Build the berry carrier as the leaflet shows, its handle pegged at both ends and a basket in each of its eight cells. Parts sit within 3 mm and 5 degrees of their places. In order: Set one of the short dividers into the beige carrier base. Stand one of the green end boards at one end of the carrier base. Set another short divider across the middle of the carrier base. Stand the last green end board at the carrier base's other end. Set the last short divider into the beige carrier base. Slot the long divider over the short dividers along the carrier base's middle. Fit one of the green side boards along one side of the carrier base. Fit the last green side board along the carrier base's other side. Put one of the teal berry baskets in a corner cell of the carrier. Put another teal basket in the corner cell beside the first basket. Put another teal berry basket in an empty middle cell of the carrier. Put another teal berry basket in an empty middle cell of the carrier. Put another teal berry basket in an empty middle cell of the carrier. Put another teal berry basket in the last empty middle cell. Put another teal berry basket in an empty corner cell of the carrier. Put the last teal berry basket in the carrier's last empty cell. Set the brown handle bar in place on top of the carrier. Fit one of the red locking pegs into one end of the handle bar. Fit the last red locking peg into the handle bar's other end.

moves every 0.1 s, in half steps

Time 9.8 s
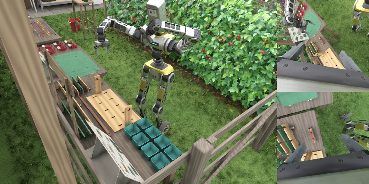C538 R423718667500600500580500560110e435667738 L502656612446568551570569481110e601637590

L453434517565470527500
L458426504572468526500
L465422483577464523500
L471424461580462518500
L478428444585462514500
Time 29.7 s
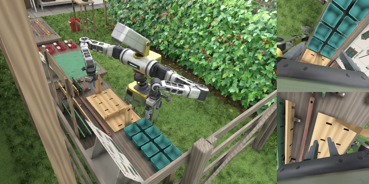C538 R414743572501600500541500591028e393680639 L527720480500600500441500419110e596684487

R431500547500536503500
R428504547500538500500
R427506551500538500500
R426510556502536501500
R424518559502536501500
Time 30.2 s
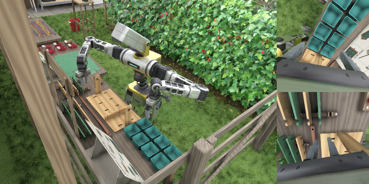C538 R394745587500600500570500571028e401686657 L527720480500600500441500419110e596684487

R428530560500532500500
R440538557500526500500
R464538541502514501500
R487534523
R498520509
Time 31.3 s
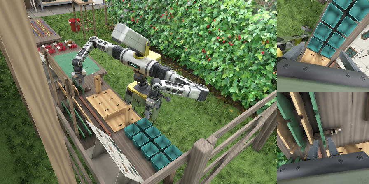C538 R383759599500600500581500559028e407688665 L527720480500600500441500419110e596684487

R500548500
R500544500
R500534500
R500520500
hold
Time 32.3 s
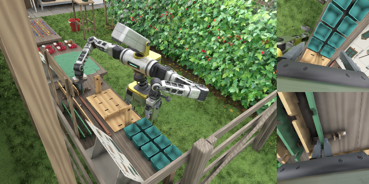C538 R383769599500600500581501558007e405689663 L527720480500600500441500419110e596684487

hold
hold
R500480500
R500460500
R497450495
R497448485
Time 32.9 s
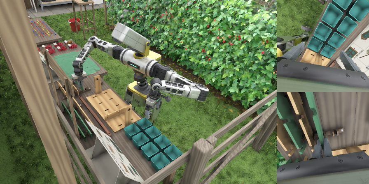C538 R383760598500600499581501558007e406688664 L527720480500600500441500419110e596684487

R505438465
R516432443
R531438424
R544448417
R552458414
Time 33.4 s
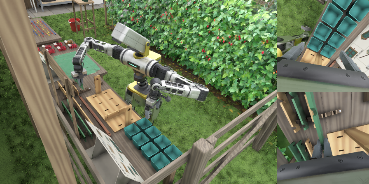C538 R391744580499600500581501558007e399685654 L527720480500600500441500419110e596684487

R556466412e461476414
R561472410e466470405
R562478411500502500500
R563482417500514500500
R562486421498528499500
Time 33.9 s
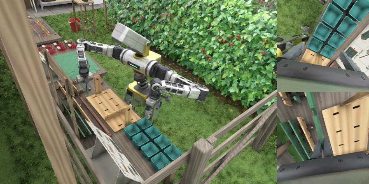C538 R407737556499600500585500552007e390679628 L527720480500600500441500419110e596684487

R558492426498534499500
R554496431498536499500
R549496437500538500500e506484420
R548498441500540500500e512482422
R548500444500538500500
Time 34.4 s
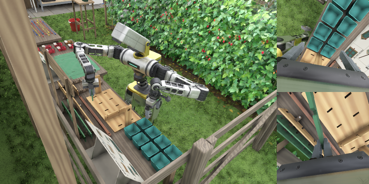C538 R422736537500600500598500519007e391675604 L527720480500600500441500419110e596684487

R547502445500538500500
R546502447499538502500
R545504449497538500500
R546506450498538499500
R546510450500538500500
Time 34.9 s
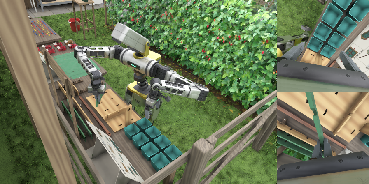C538 R435738523500600500598500482007e396674585 L527720480500600500441500419110e596684487

R546512450500538500500
R546514453500538500500
R548516454500538500500
R549518452500538500500
R552522452500538500500
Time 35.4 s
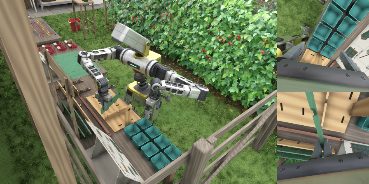C538 R448742509500600500585500448007e406676569 L527720480500600500441500419110e596684487

R554530453500538500500
R554538456499538502500
R556546460497538500500
R557558469498532499500
R550568479500526500500e545534467
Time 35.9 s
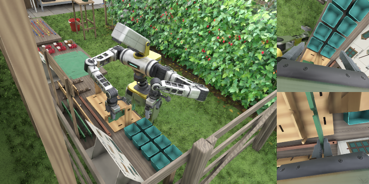C538 R462754499500600500565500424007e420683555 L527720480500600500441500419110e596684487

R538560492500514500500e532528477
R523542501e515520491
R507522504
R502506501500500500500
hold
hold
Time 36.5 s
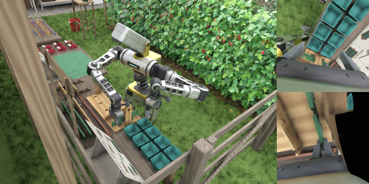C538 R467764498499600500560500420007e425688552 L527720480500600500441500419110e596684487

R500508503
R500518503501500498500
R500520500
R500518500
R500516500
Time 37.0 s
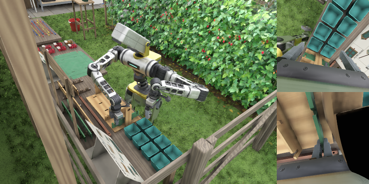C538 R467768498500600501560500420007e425690552 L527720480500600500441500419110e596684487

R500516500
hold
R500502500
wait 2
R500502500500500500521
hold
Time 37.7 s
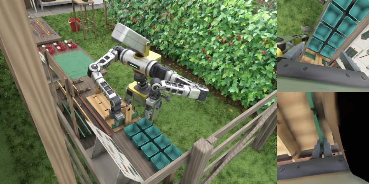C538 R467769498500600501560500420009e426691552 L527720480500600500441500419110e596684487

hold
hold
hold
hold
hold
R500480500
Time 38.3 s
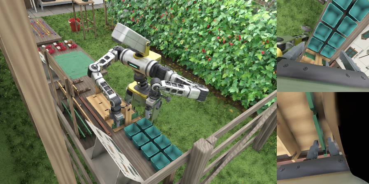C538 R468769498500600501560501420028e426692552 L527720480500600500441500419110e596684487

R499456502
R496440505
R488434511500498500500
R465438533500492500500
R443448557500484500500
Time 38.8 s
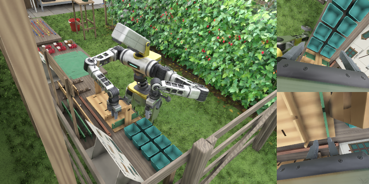C538 R462753504500600500563500423028e419682556 L527720479500600500441500419110e596684487

R430462570500476500500
R426472574501470498500
R424478577501466498500
R423484579500464500500
R424488577502464501500
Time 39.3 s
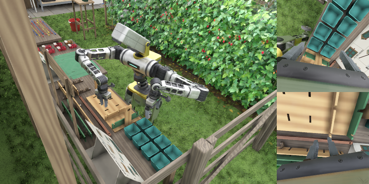C538 R442746525500600499584499445028e400676578 L527720480500600500441500419110e596684487

R425490576502462501500e455490593
R425492573502462501500e462492598
R428494573502462501500e470500597
R429498571500462500500e477504600
R429498571500462500500
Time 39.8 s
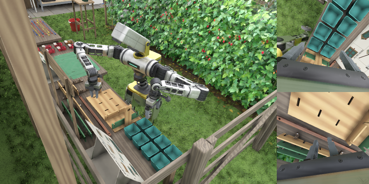C538 R422744545500600499598500479028e390676606 L527720480500600500441500419110e596684487

R429500571503462500500
R430500570503462500500
R430502570500462500500
R429504571500460500500
R427506574502460501500
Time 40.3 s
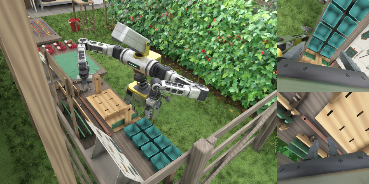C538 R402745565500600500599500515028e391680634 L527720480500600500441500419110e596684487

R425508576502462501500
R424510577500462500500
R424514577500462500500
R424518575500464500500
R424522575502468501500
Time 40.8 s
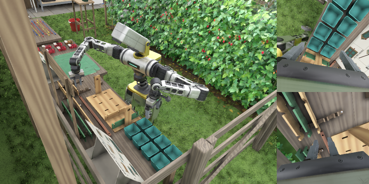C538 R381749587501600500588500548028e399685655 L527720480500600500441500419110e596684487

R429530571500472503500
R438538563500478500500
R457540543500488500500
R478536521
R491522508
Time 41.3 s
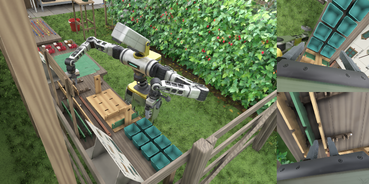C538 R369758599501600500581500559028e403687661 L527720480500600500441500419110e596684487

hold
hold
hold
hold
R503514500
R503532500502500501500
